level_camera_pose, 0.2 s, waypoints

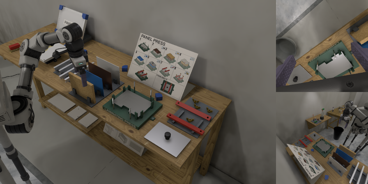R -269 702 942, 0 100 0, -45 0 89, 110. Base. Camera 1029, 0 65 76, 100 1 0
R433676485500600500455500589110 B500500500

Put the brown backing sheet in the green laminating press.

R434677490500600500445500584070
